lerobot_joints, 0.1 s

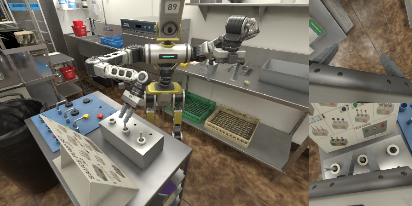R joints 91 42 -93 109 -126 105 112, 500 -250 197, 41 -49 -77, -76 -65 1, 32. L joints 134 37 -114 86 123 -97 44, 452 199 372, 0 0 -100, 0 100 0, 110. Torso joints 464. Base. Camera 1055 -130 646, -83 4 -55, 5 100 0
{"right_j1.pos": 90.6, "right_j2.pos": 41.8, "right_j3.pos": -92.5, "right_j4.pos": 109.0, "right_j5.pos": -126.2, "right_j6.pos": 105.2, "right_j7.pos": 112.2, "right_grip.pos": 29, "left_j1.pos": 133.7, "left_j2.pos": 36.6, "left_j3.pos": -113.8, "left_j4.pos": 86.0, "left_j5.pos": 123.5, "left_j6.pos": -97.1, "left_j7.pos": 44.2, "left_grip.pos": 100, "t1.pos": 463.8, "forward.pos": 0.0, "left.pos": 0.0, "turn_left.pos": 0.0}

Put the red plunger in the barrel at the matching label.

{"right_j1.pos": 96.4, "right_j2.pos": 46.7, "right_j3.pos": -92.7, "right_j4.pos": 110.6, "right_j5.pos": -121.0, "right_j6.pos": 104.5, "right_j7.pos": 108.4, "right_grip.pos": 29, "left_j1.pos": 133.5, "left_j2.pos": 36.7, "left_j3.pos": -113.9, "left_j4.pos": 86.4, "left_j5.pos": 123.3, "left_j6.pos": -96.7, "left_j7.pos": 44.4, "left_grip.pos": 100, "t1.pos": 466.7, "forward.pos": 0.0, "left.pos": 0.0, "turn_left.pos": 0.0}
